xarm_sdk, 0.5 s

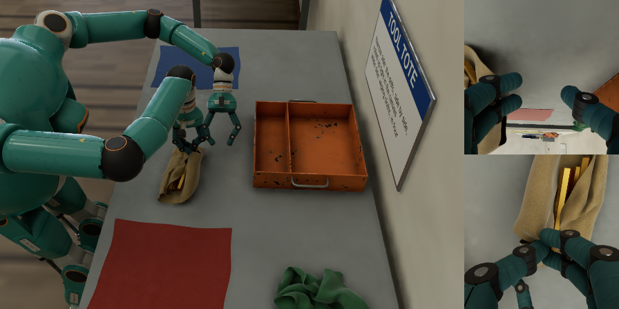R 478 -8 114, 4 0 -100, -100 0 -4, 0, tips 0 -2 144, 12 6 146, -12 7 146. L 557 88 51, 0 -67 -74, 100 0 0, 36, tips 0 27 146, 12 -26 146, -12 -26 146. Base. Camera 633 -927 1022, -3 70 -71, 100 4 0
right.set_servo_cartesian([478.2, -7.7, 114.1, -177.6, -0.1, -89.8])
right.set_gripper_position(0)
right.move_thumb(0.0, -1.5, 144.0)
right.move_index(11.5, 6.1, 146.1)
right.move_middle(-11.5, 6.7, 145.6)
left.set_servo_cartesian([557.2, 87.6, 50.6, 179.9, 42.3, 89.7])
left.set_gripper_position(242)
left.move_thumb(0.0, 27.0, 145.6)
left.move_index(11.5, -25.9, 146.5)
left.move_middle(-11.5, -26.3, 146.3)
base.move(0.0, 0.0, 0.0)

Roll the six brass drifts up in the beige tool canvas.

right.set_servo_cartesian([444.0, -3.0, 114.5, -168.3, -0.2, -90.1])
right.set_gripper_position(2)
right.move_thumb(0.0, 24.7, 125.0)
right.move_index(11.5, -17.1, 133.2)
right.move_middle(-11.5, -14.7, 133.9)
left.set_servo_cartesian([557.1, 87.5, 50.3, 180.0, 42.1, 89.6])
left.set_gripper_position(240)
left.move_thumb(0.0, 26.7, 145.5)
left.move_index(11.5, -26.0, 146.4)
left.move_middle(-11.5, -26.4, 146.3)
